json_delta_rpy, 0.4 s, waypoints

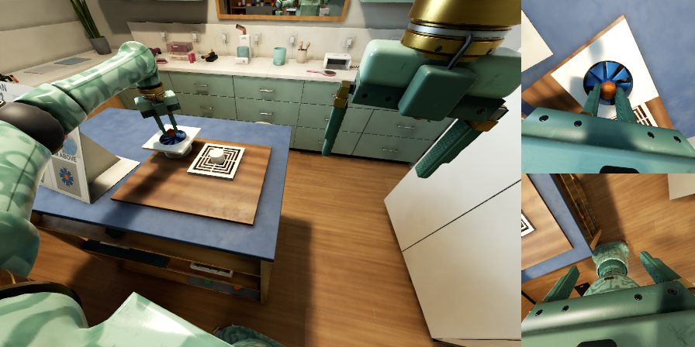R 411 -53 1108, 0 0 -100, 0 -100 0, 110. L 573 513 921, 0 -1 -100, 81 -59 1, 26. Base. Camera 190 28 1262, 64 24 -73, 35 -94 0

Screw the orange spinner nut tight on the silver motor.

{"right": {"position": {"x": -0.5, "y": -0.3, "z": -1.0}}, "left": {"position": {"x": 0.0, "y": 0.0, "z": -8.0}, "rotation": {"roll": 0.1, "pitch": -0.1, "yaw": -22.6}, "grip": 0.00}, "base": {"forward": 0.0, "left": -0.1, "turn_left": 0.0}}
